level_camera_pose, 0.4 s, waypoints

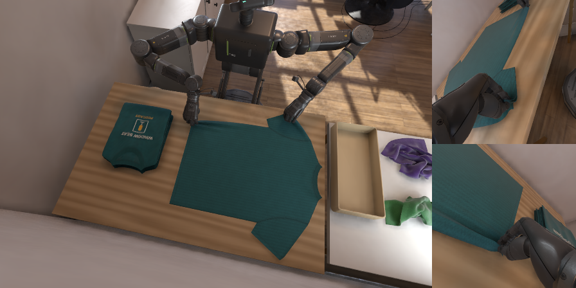R -122 1054 594, 0 100 0, -21 0 -98, 0, tips 14 38 125, 22 50 125, 5 50 125, -12 47 122, -28 49 109. L 375 1055 622, -1 100 0, 77 1 64, 0, tips 13 -39 124, 22 -50 126, 2 -48 125, -12 -47 122, -28 -49 109. Base. Camera 1070, -1 92 40, 100 1 0
R469764399500600500479500402000t500500500i500500500m500500500r500500500l500500500 L594764406499600500577501564000t500500500i500500500m500500500r500500500l500500500 B500500500

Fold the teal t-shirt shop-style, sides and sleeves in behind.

R469761397500600500479500402000t506539479i497478489m500490495 L593757401500600500576500565000t506466483i497522489m503510495r500499500
